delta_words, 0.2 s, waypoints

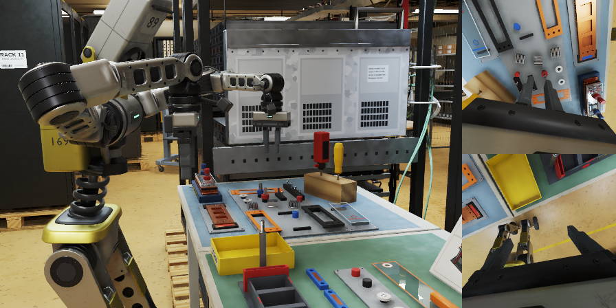R -95 193 941, 0 100 0, 2 0 -100, 110. L 125 237 1419, -1 100 -1, -94 0 33, 22. Base. Camera 424, 0 17 98, 100 2 0

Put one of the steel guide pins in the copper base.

R right 0 tipaway 0 L right 26 down 57 away 43 ccw 19 B500500500
